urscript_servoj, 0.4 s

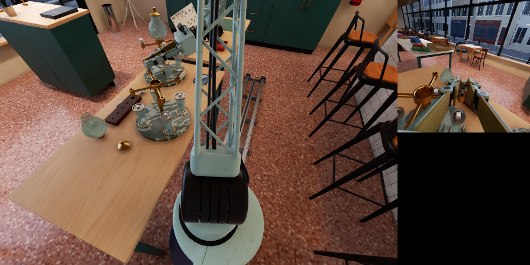R joints 70 41 107 63 83 -149, 531 -500 309, 72 60 -35, 64 -77 0, 22. Torso joints 54. Base. Camera 9 140 727, 24 -58 -78, -93 -38 0
servoj([1.2203, 0.7070, 1.8627, 1.0965, 1.4508, -2.5994])
rq_move(223)
set_torso([0.054])
set_base([0.000, 0.000, 0.0000])

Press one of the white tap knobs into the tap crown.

servoj([1.2189, 0.7170, 1.8657, 1.0941, 1.4371, -2.6079])
rq_move(241)
set_base([0.000, 0.000, 0.0001])
